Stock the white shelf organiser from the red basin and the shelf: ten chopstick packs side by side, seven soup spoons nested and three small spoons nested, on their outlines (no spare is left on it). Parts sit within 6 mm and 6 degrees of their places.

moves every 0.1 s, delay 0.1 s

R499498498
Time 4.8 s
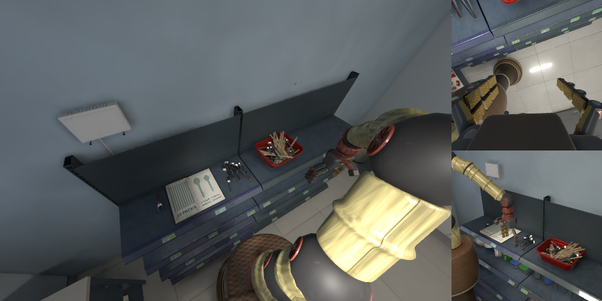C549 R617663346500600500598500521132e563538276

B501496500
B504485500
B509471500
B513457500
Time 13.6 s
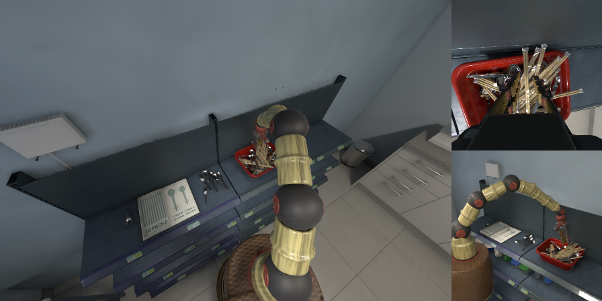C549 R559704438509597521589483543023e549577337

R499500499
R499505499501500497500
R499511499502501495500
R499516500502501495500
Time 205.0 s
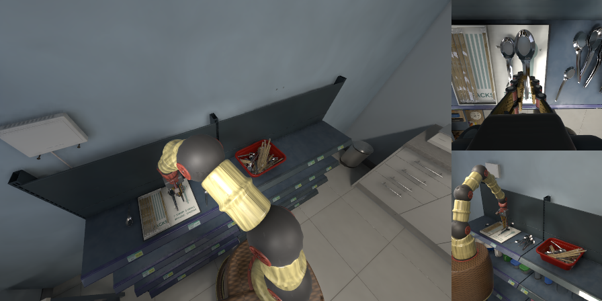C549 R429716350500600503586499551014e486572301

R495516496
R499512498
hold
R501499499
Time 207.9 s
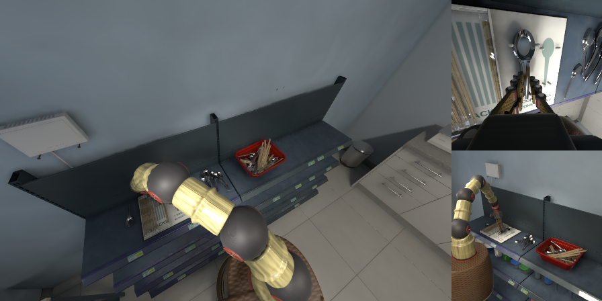C549 R420729345532594512581466548014e466591299

hold
hold
R501499499
hold
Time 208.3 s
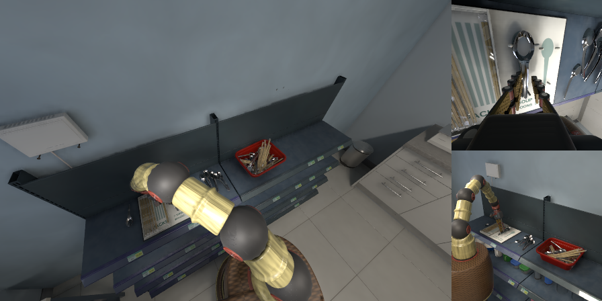C549 R420729345532594512581466548023e465591299

hold
hold
R501499500499500503507
R500500501498500507500
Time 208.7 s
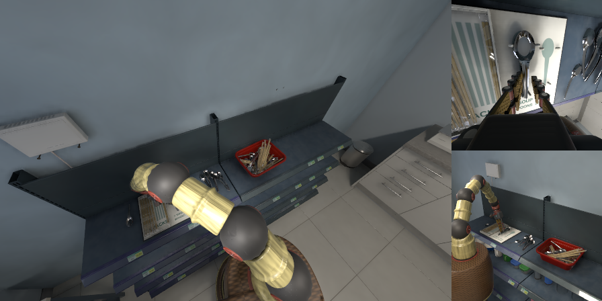C549 R420729346531594511582468548023e466591299

R500500502496501511500
R501501502495502514500
R500501503494502515500
R500502503495501515500
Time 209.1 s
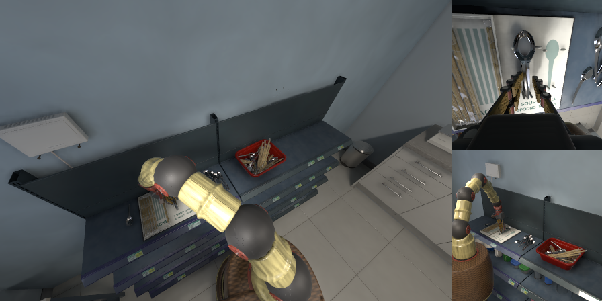C549 R419730347513599505587486548030e472586302

R500502502496501512500
R500501501497501508500
R500504500498501504500
R500507500
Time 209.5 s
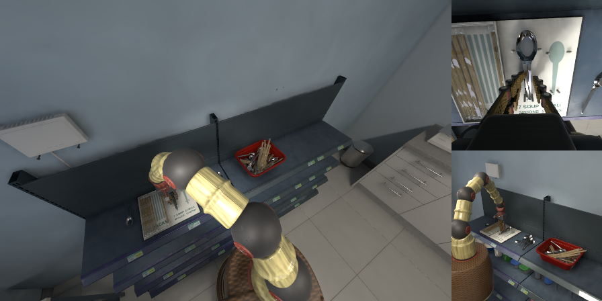C549 R418731348500600500588500547029e476584305

hold
R503504499500500500481
hold
hold
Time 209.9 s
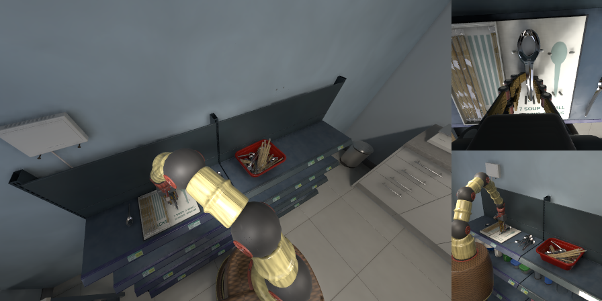C549 R418732348499600501588500547029e476585305

hold
hold
hold
hold
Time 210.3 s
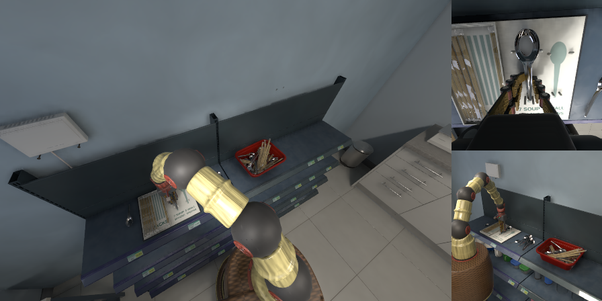C549 R418732348499600501588500547019e476585305

R501502498499500499500
hold
R501503498
R501503498499501499493
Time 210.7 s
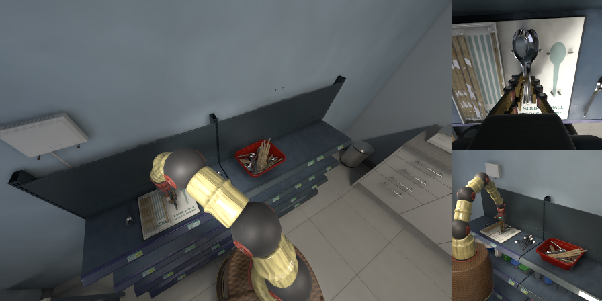C549 R418732348500600501588500547016e475585305

hold
hold
hold
hold
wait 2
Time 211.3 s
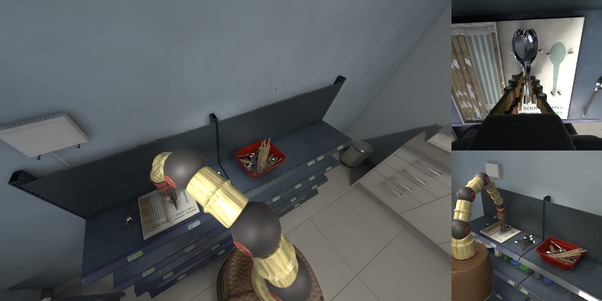C549 R418732348500600501588500548015e475585305

hold
R501504498499501499510
R501504498499501499507
hold
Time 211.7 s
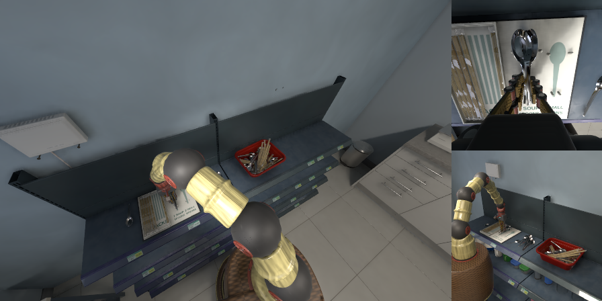C549 R417732348500600501588500548015e475585305

hold
hold
hold
hold
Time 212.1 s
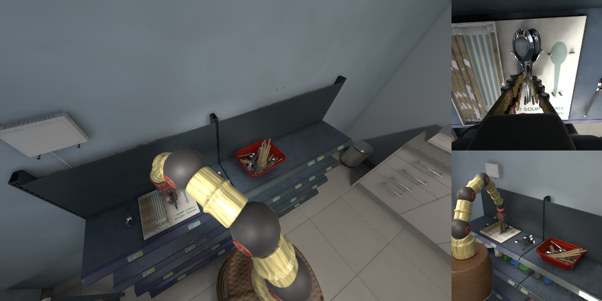C549 R418732348500600500588500547023e476585305

hold
R502499498500500500500
hold
hold
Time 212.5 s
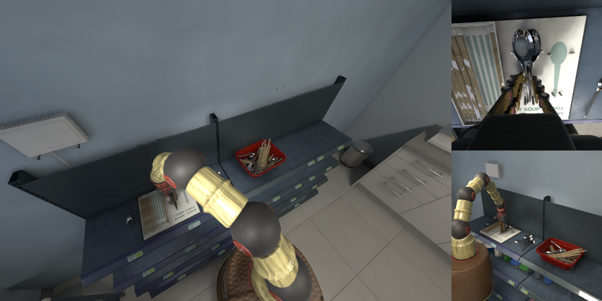C549 R418732348500600500588500547022e476585305

hold
hold
R502498499499500500506
R502497499499500500512
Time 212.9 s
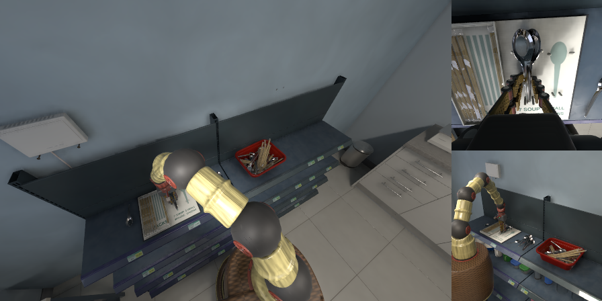C549 R418732348500600500588500547022e476585305

hold
R501497499
hold
hold
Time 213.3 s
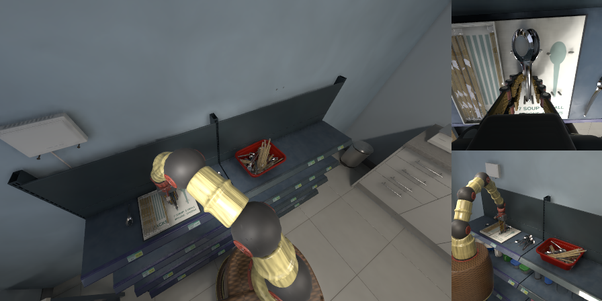C549 R418732348500600499588500547035e476585305

hold
R501498500501500500506
hold
R502498499500500500500
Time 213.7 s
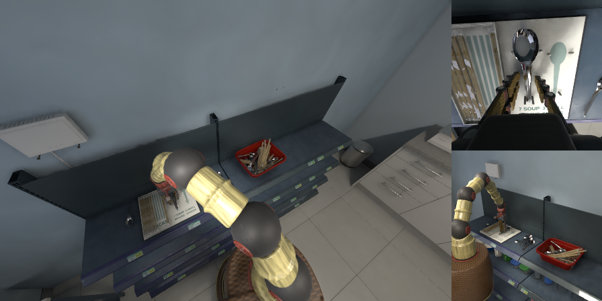C549 R418732348500600500588500547042e476585305

hold
R501498499500500500506
hold
hold
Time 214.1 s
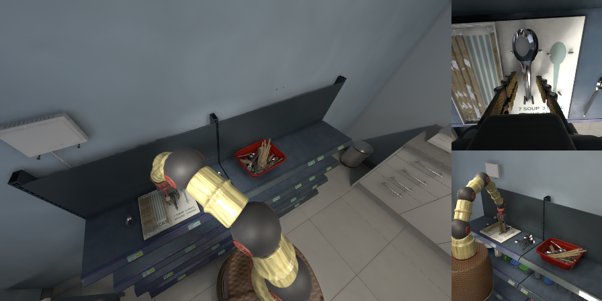C549 R418732348500600500588500547049e476585305

hold
R502498499500500500507
hold
hold
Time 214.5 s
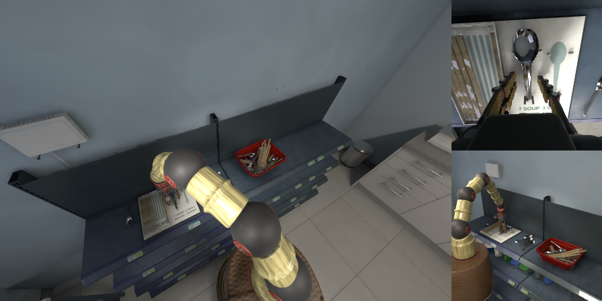C549 R418732348500600500588500547056e476585305

R501498499
R501498499500500500506
hold
hold
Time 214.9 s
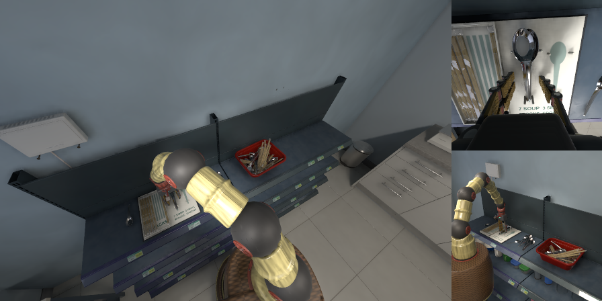C549 R418732348501600500588500547062e476585305

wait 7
R501490499
R501481500
R498475504501500501500
R495477509502500501500
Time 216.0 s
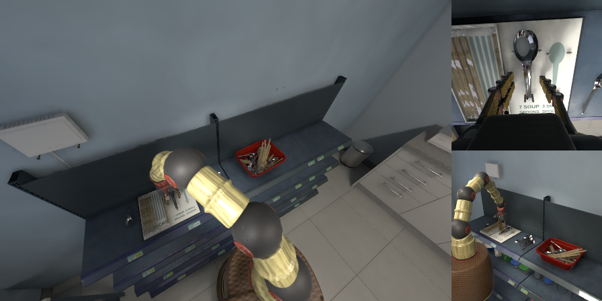C549 R418727348500600500588500547062e478581304

R489485516503500502500
R485492523504500503500
R483497525505500503500
R484498524505500503500
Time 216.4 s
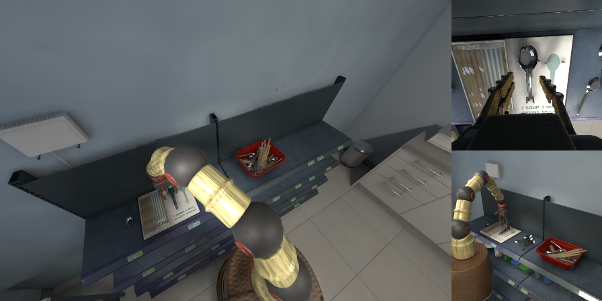C549 R413723356497600504588500547062e477583306

R487499520504500503500
R490500516504499502500
R495503509
R499507502501500501500
